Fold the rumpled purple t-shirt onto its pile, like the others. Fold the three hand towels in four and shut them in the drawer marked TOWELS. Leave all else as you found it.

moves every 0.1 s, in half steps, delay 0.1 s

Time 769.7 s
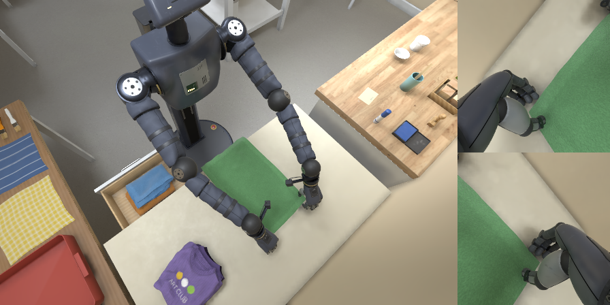C567 R547753257494600504582507443031t515523624i521569625m504569625r487570622l472572609e465690313 L594752298497600506461493592031t515476625i521431626m504430625r488430621l472428609e559690391

R496512502t500506500i500493500m500495500r500495500l500495500 Lt500495500i500506500m500505500r500504500l500505500
R496510502t500506500i500493500m500495500r500495500l500495500 L499512504t500495500i500506500m500505500r500504500l500505500
R494510501i500494500m500494500r500495500l500494500 L499512504t500495500i500506500m500505500r500504500l500505500
R494512501t500507500i500493500m500494500r500495500l500494500 L501512506t500494500i500506500m500505500r500505500l500505500
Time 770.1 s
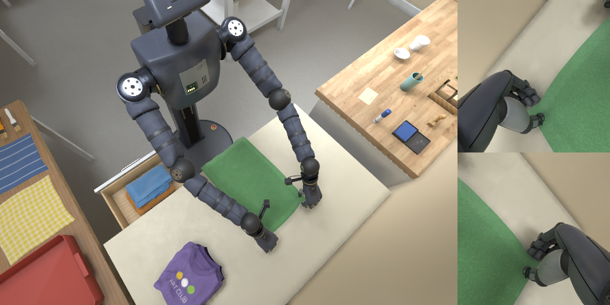C567 R546753258495600503582505443019t515528625i521562626m504562626r487563622l472565609e463691313 L593752299498600504461496592019t515471625i521438626m504437625r488436621l472435609e561692394

R494512501t500507499i500493499m500494499r500495500l500494500 L501514506t501494500i500507500m500506500l501505500
R494512501t500503499i500493499m500493499r500495500l500494500 L501514506t501494500i500507500m500506500r500505500l501505500
R494512501i500493499m500493499r500495500l500494500 L501514506t501493499i500508499m500506499r500505500l500505500
R494512501m500494500r500495500l500494500 L501514506t500493499i500509498m500506499r500505500l500505500
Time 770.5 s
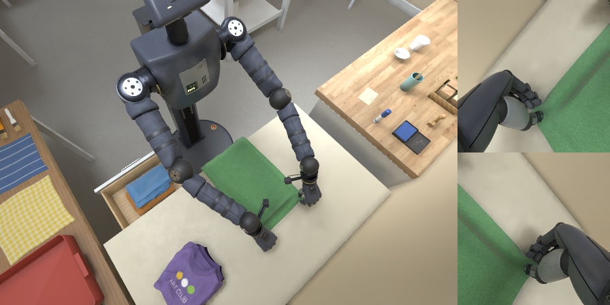C567 R545753259495600503582506443008t515532625i521555626m504556626r487557622l472557609e461692312 L593752300498600504461496592008t515467625i521444627m504444626r488441621l473441609e562692395

Ri500493499m500494500r500495500l500494500 L501514506t500498499m500505500r500505500l500505500
R492512501i500498499m500494499r500495500 L501514506m500505500r500505500l500505500
Rt501509498i499494498m500497498r500495500 Li500503499m500505500r500505500l500505500
Rt502524492i498487495m501494496 Lt502485495i499509496m500502498r500506500
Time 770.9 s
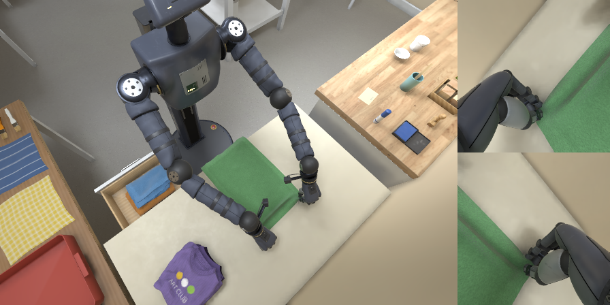C567 R545753259495600503582505443005t515530625i521550626m504550626r487550622l472550610e460693312 L592752300498600504461496592000t514464624i521449626m504450625r488448622l472447609e562693397

Rt504537484i498481491m501492495 Lt504472489i498516493m501504496r500504500
Rt505539482i498480490m501492496 L502514504t505463482i497519490m501506495
Ri499479490m501493496
Rt505538482i498478489m501492496 Li498517491
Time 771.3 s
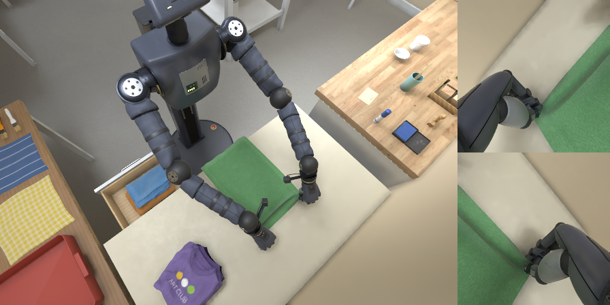C567 R544753259495600503582506443000t515533624i521551626m504547624r487547622l472549609e459694312 L592753301498600504461496592000t513458623i521454624m504453623r488453622l472451609e562693397

R500512497 L502514501m501508496
Ri497477489
Lm500509496
Rt504538481
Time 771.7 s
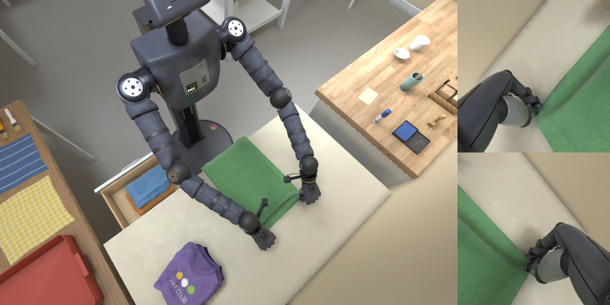C567 R544752259495600503582506443000t516534625i521551626m505547624r487547622l472549609e459694312 L592753301498600503461496592000t513455622i521453624m506451625r488453622l472451609e563694397

Rt504539481m500491495 L503504497500500500500t506472485
L503506500t505484492i499508496m500501498r499494501l499494501
L502508501503500500500t503507501i501488502m500489501r499484501l498487501
L502504501t502524503i500480501m499480501r500477500l499480501
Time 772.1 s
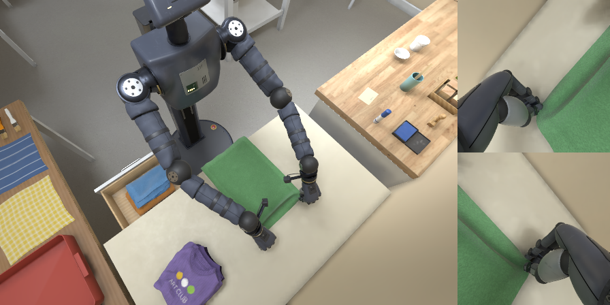C567 R545752259495600503582506443000t516533625i522550626m504546624r487547622l472549609e459694312 L593753301498600503461497592000t513454622i522453624m504450625r487452622l472449610e563694397

L501500498t502525503i499476501m500483501l501481499
L503496497t501517502i498477500m501487500r501489499
L503494497t500507500i498482499l501494499
Rm501492496 L503494497503500500500t500502500i498489499m500497500
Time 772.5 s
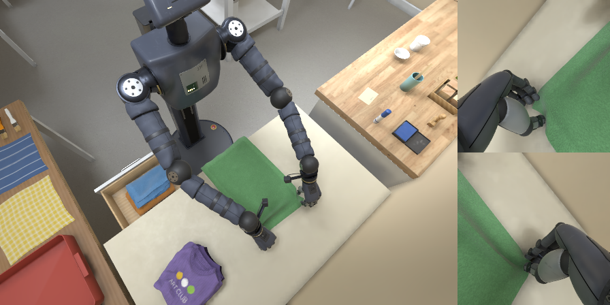C567 R545752259495600503582506443000t516533625i522550626m504546624r487547622l472549609e459694312 L593752301498600504461495592032t515477625i521430625m504431626r487429622l472427610e563693397

L503496497i500499500
L501500496i501505501
Li501507501
Lt500499500
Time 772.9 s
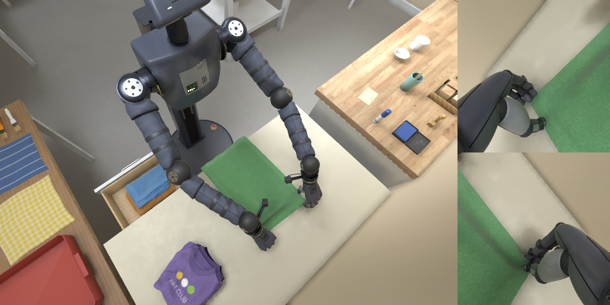C567 R545752259495600503582506443000t516533625i522550626m506546624r487547622l472549609e459693312 L593751301498600505461494592039t515479625i520423625m504428626r488427621l472425609e563692396

hold
hold
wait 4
L503502497
hold
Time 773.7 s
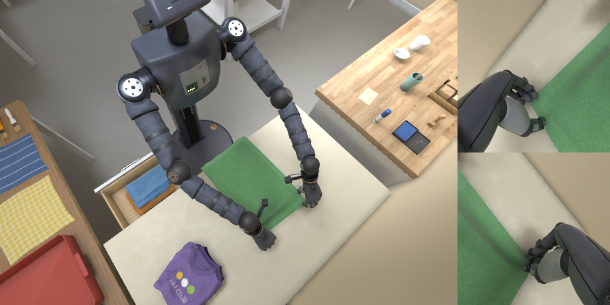C567 R545752259495600503582506443000t516533625i522550626m506546624r487547622l472549609e459693312 L593751300499600505461495592036t515479625i521428625m504428626r488427621l472425609e563692396

hold
hold
L498502493500496500500t500504500i500497500m500496500r500496500l500496500
L497500487499494502500
L499498486499492502500
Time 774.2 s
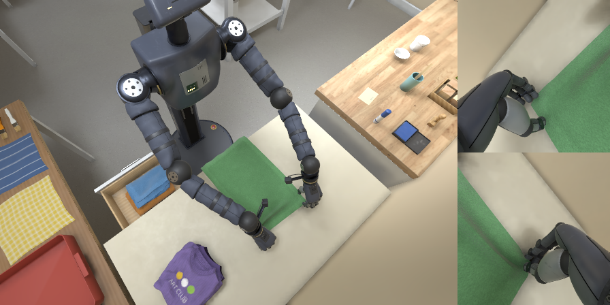C567 R545752259495600503582506443000t516533625i522550626m506546624r487547622l472549609e459693312 L593751300498600505460495591037t515479625i521427625m504427626r488426621l472424609e562692396

L500500487500490500500
L500504490500492500500
L499510492500494500500
L501512496500496500500
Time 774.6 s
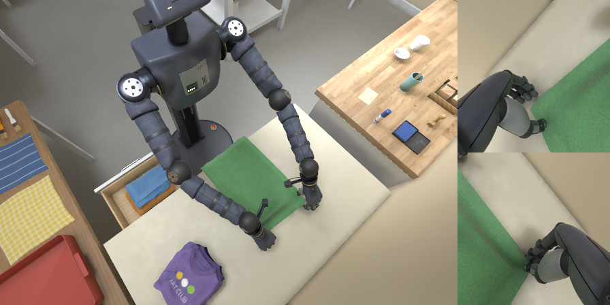C567 R545752259495600503582506443000t516533625i522550626m506546624r487547622l472549609e459693312 L593750297498600504454495589043t515482625i521425625m504424626r488423621l472422609e560691393

L503512497
L501510498
hold
hold
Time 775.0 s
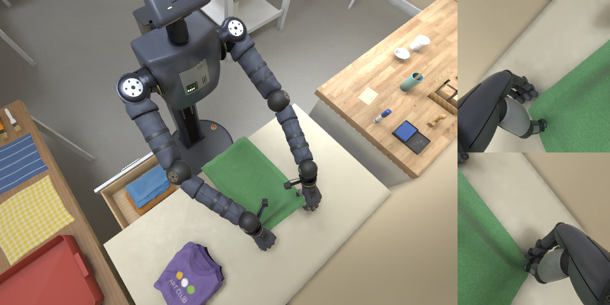C567 R545752259495600503582506443000t516533625i522550626m506546624r487547622l472549609e459693312 L593752297497600504453495588043t515482625i521425625m504424626r488423621l472421609e559691392

hold
L501504498
L501506498
L501508498t501500499
hold
Li501499500
L501510498t501499500
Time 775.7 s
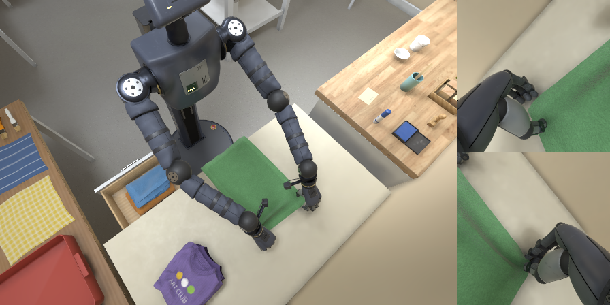C567 R545752259495600503582506443000t516533625i522550626m506546624r487547622l472549609e459693312 L593753297498600504453495588043t515483624i521425625m504424625r488423621l472421609e559691391

hold
hold
L500510500t500496500i500503500m500504500r500504500l500504500
L500510500500500500500t500495500i500504500m500505500r500505500
L500510500498500499500r500505500l500505500
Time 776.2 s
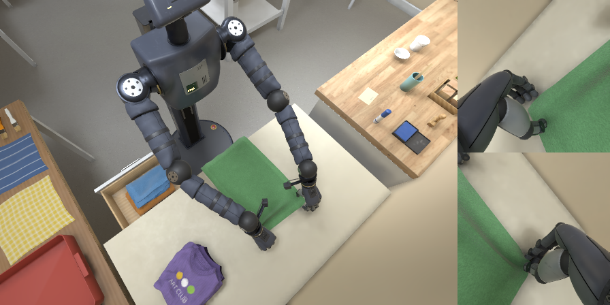C567 R544752259495600503582506443000t516533625i522550626m506546624r487547622l472549609e459693312 L593753297498600504453496588042t515482624i521425625m504425625r488424621l472422609e559691391

L500510503t500496500i500504500m500505500r500505500l501505500
L499510504i500504500m500505500r500505500l501505500
L499512504t500496500i500504500m500505500r500505500l500505500
L499512504i500504500m500505500r500505500l500505500
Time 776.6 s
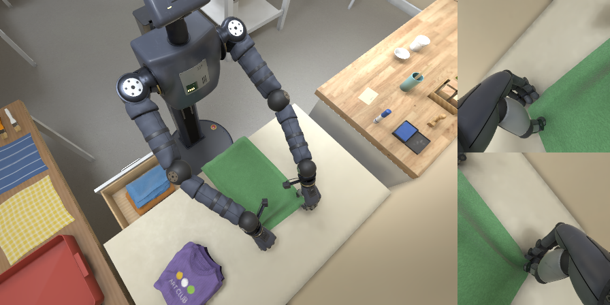C567 R544752259495600503582506443000t516533625i522550626m506546624r487547622l472549609e459693312 L592753297498600503453497588031t515478624i521431625m504433625r488432621l473430609e560692393

L501512506t500497500i500504500m500505500r500505500l500505500
L501512506t501497501i500504500m500505500r500505500l500505500
L501514506t501497501i500504500m500505500r500505500l500505500
L499514504t500497501i500504500m500505500r500505500l500505500
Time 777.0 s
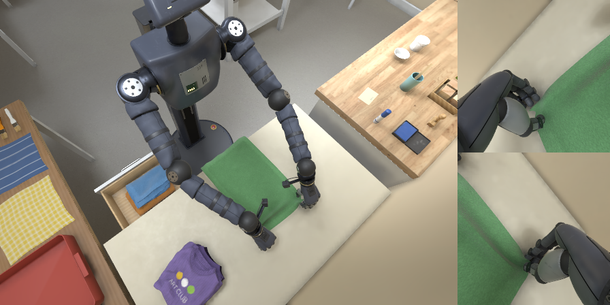C567 R544752259495600503582506443000t516533625i522550626m506546624r487547622l472549609e459693312 L592753298498600503453497588023t515475624i521435625m504438625r488438622l472435609e560693394

L501516506t500496500i500504500m500505500r500505500l500506500
L501516506t501495500i500505500m500505500r500505500l500506500
L499516507t501495500i500505500m500505500r500505500l500506500
Lt501495500i500505500m500506500r500505500l500506500
